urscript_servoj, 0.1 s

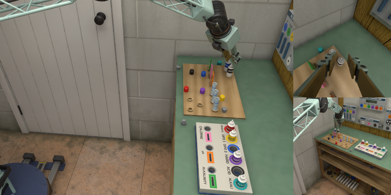R joints -21 76 41 26 33 -43, 1176 520 118, 40 41 -82, 72 -70 0, 40. Torso joints 221. Camera 887 -667 821, -9 76 -64, 99 11 0
servoj([-0.3606, 1.3184, 0.7221, 0.4554, 0.5833, -0.7551])
rq_move(197)
set_torso([0.221])

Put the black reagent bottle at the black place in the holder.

servoj([-0.3607, 1.3361, 0.7171, 0.4643, 0.5710, -0.7656])
